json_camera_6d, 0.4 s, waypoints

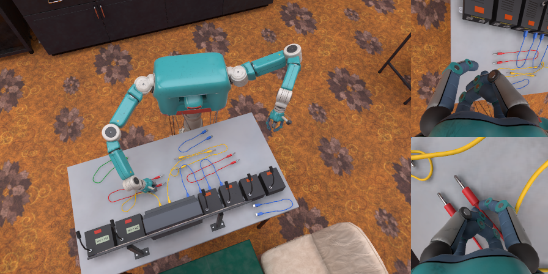R -303 299 1700, 45 23 86, -81 51 28, 0, tips 0 17 96, 8 0 121, 0 -16 70, -7 0 121. L 373 -44 1572, -13 78 62, -26 57 -78, 0, tips 0 -17 96, 12 0 123, 0 16 70, -12 0 123. Base. Camera 1659, 1 -47 -88
{"right": {"position": [-0.303, 0.299, 1.700], "rotation": [0.373, 0.829, -0.417, -0.814, 0.508, 0.282], "gripper": 0.000, "thumb": [0.000, 0.017, 0.096], "index": [0.008, 0.000, 0.121], "middle": [0.000, -0.016, 0.070], "ring": [-0.007, 0.000, 0.121]}, "left": {"position": [0.373, -0.044, 1.572], "rotation": [0.956, 0.264, -0.129, -0.263, 0.572, -0.777], "gripper": 0.000, "thumb": [0.000, -0.017, 0.096], "index": [0.012, 0.000, 0.123], "middle": [0.000, 0.016, 0.070], "ring": [-0.012, 0.000, 0.123]}, "base": [0.000, 0.000, 0.000]}

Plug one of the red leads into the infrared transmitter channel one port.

{"right": {"position": [-0.302, 0.289, 1.645], "rotation": [0.079, 0.888, -0.452, -0.871, 0.282, 0.403], "gripper": 0.000, "thumb": [0.000, 0.023, 0.085], "index": [-0.001, 0.000, 0.116], "middle": [0.000, -0.017, 0.076], "ring": [0.002, 0.000, 0.115]}, "left": {"position": [0.373, -0.044, 1.572], "rotation": [0.956, 0.264, -0.129, -0.263, 0.572, -0.777], "gripper": 0.000, "thumb": [0.000, -0.024, 0.084], "index": [0.012, 0.000, 0.123], "middle": [0.000, 0.016, 0.076], "ring": [-0.012, 0.000, 0.123]}, "base": [0.000, 0.000, 0.000]}
